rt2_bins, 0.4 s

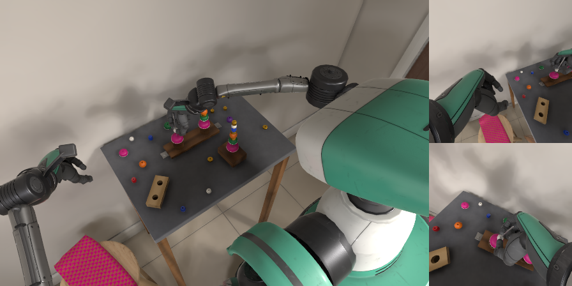R 604 101 86, -13 30 -94, 99 -1 -13, 3, tips 17 33 106, 19 58 108, 7 44 67, -10 42 60, -21 40 55. L 528 390 221, 1 -42 -91, -100 0 -1, 13, tips 15 -27 124, 15 -66 125, 6 -44 74, -10 -40 66, -22 -39 59. Base. Camera 39 348 841, 48 -34 -81, -59 -81 -1

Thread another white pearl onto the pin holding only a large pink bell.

0 128 128 116 126 129 128 250 128 127 128 128 131 129 128 128 128 128 128 128 128 128 128 128 128 128 128 128 128 220 128 128 128 128 128 128 128 128 128 128 128 128 128 128 128 128 128 128
